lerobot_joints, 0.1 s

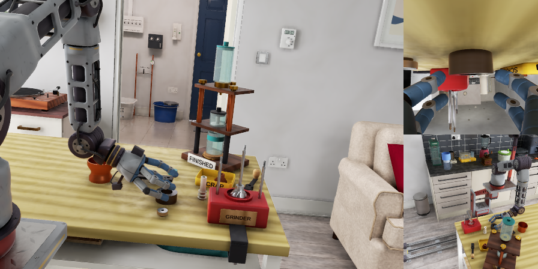R joints 4 58 114 88 -65 -98, 702 -263 48, 2 -91 -42, 100 1 2, 67, tips 18 -42 146, 18 41 146, -18 42 146, -18 -42 146. Torso joints 507. Base. Camera -230 -342 454, 96 0 -26, 3 -100 10
{"j1.pos": 4.3, "j2.pos": 57.7, "j3.pos": 114.4, "j4.pos": 88.3, "j5.pos": -64.7, "j6.pos": -97.8, "grip.pos": 54, "thumb_x.pos": 18.3, "thumb_y.pos": -42.0, "thumb_z.pos": 146.4, "index_x.pos": 18.4, "index_y.pos": 41.5, "index_z.pos": 146.4, "middle_x.pos": -18.4, "middle_y.pos": 41.8, "middle_z.pos": 146.3, "ring_x.pos": -18.4, "ring_y.pos": -41.9, "ring_z.pos": 146.2, "t1.pos": 507.0, "forward.pos": 0.0, "left.pos": 0.0, "turn_left.pos": 0.0}

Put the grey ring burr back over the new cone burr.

{"j1.pos": 4.3, "j2.pos": 58.9, "j3.pos": 113.9, "j4.pos": 87.9, "j5.pos": -64.7, "j6.pos": -97.0, "grip.pos": 45, "thumb_x.pos": 18.3, "thumb_y.pos": -34.9, "thumb_z.pos": 146.4, "index_x.pos": 18.4, "index_y.pos": 34.4, "index_z.pos": 146.4, "middle_x.pos": -18.4, "middle_y.pos": 34.7, "middle_z.pos": 146.3, "ring_x.pos": -18.4, "ring_y.pos": -34.9, "ring_z.pos": 146.2, "t1.pos": 507.0, "forward.pos": 0.0, "left.pos": 0.0, "turn_left.pos": 0.0}
